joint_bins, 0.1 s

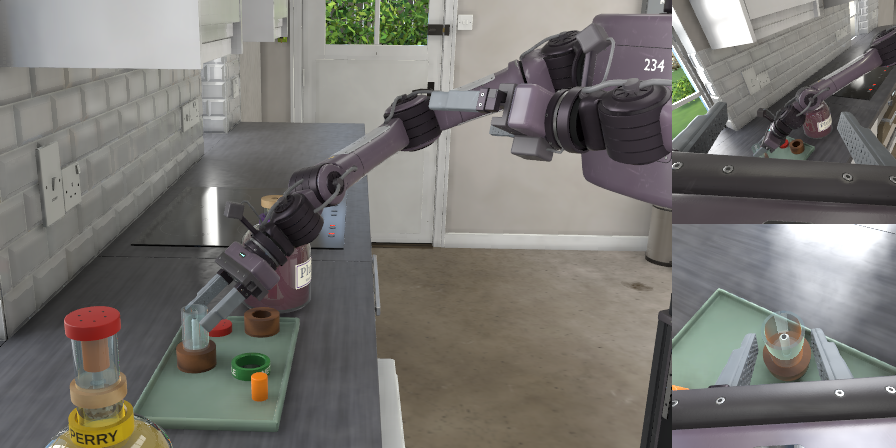R joints 64 34 -81 67 -19 -25 -93, 760 -174 995, 78 13 -61, 16 -99 0, 52. L joints 22 35 9 123 -70 14 -135, 474 94 1322, 34 -94 -7, -89 -30 -34, 110. Torso joints 851. Camera 943 849 1441, -35 -89 -28, -93 36 1

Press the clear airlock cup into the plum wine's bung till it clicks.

127 124 127 121 130 131 126 121 128 128 128 128 128 128 128 255 128
